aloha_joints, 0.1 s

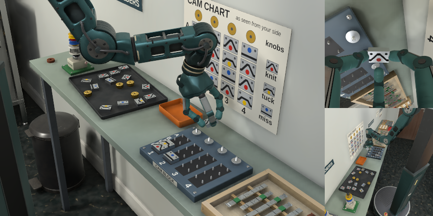R joints -11 20 77 7 -110 29, 517 71 85, 40 -11 -91, 87 -25 42, 33, tips 0 -28 152, 24 14 152, -16 9 149. Torso joints 824. Base. Camera 462 -976 729, -7 86 -50, 100 7 -1
[-0.192, 0.349, 1.337, 0.129, -1.924, 0.499, 0.22, 0.000, -0.028, 0.152, 0.024, 0.014, 0.152, -0.016, 0.009, 0.149, 0.824, 0.000, 0.000, 0.000]

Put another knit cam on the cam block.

[-0.068, 0.453, 1.162, 0.282, -1.904, 0.825, 0.12, 0.000, -0.021, 0.150, 0.015, 0.009, 0.149, -0.015, 0.009, 0.149, 0.824, 0.000, 0.000, 0.000]
